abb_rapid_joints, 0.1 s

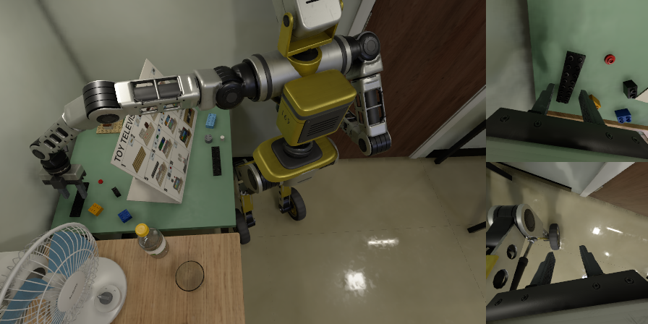R joints -50 0 12 118 10 -69 -21, 90 -280 598, 0 0 -100, 18 -98 0, 48. L joints -12 102 -60 56 -44 51 -76, 93 753 798, -26 10 -96, -37 -93 0, 48. Torso joints 382. Base. Camera -467 417 1677, 45 -23 -86, -40 -92 4
T_ROB_R: MoveAbsJ [-50.0,0.4,11.6,117.7,9.8,-68.8,-21.3], vmax, fine, tool0;
T_ROB_R: g_MoveTo 47.6;
T_ROB_L: MoveAbsJ [-12.2,101.7,-60.0,55.9,-44.5,50.6,-76.0], vmax, fine, tool0;
T_ROB_L: g_MoveTo 47.8;
Set_torso [382.2];
Set_base [0.0,0.0,0.0];

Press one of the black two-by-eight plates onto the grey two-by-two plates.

T_ROB_L: MoveAbsJ [-13.0,98.4,-57.4,53.6,-47.5,50.5,-74.9], vmax, fine, tool0;
